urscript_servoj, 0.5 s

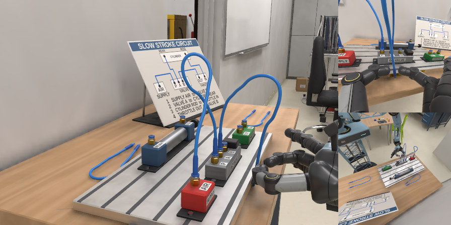R joints -56 75 15 97 92 -98 79, 508 420 52, 84 -53 -12, -53 -85 7, 18, tips 0 -23 157, 30 123 158, 0 19 159, -30 123 158. Torso joints 648. Base. Camera 604 1073 319, 13 -96 -24, -99 -14 0
servoj([-0.9858, 1.3145, 0.2655, 1.6986, 1.5993, -1.7123, 1.3703])
rq_move(225)
set_thumb([0.000, -0.023, 0.157])
set_index([0.030, 0.123, 0.158])
set_middle([0.000, 0.019, 0.159])
set_ring([-0.030, 0.123, 0.158])
set_torso([0.648])
set_base([0.000, 0.000, 0.0000])

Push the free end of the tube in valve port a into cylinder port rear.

servoj([-0.9676, 1.3138, 0.2522, 1.7041, 1.5796, -1.6956, 1.3699])
rq_move(233)
set_thumb([0.000, -0.021, 0.157])
set_index([0.030, 0.124, 0.157])
set_middle([0.000, 0.017, 0.159])
set_ring([-0.030, 0.124, 0.157])
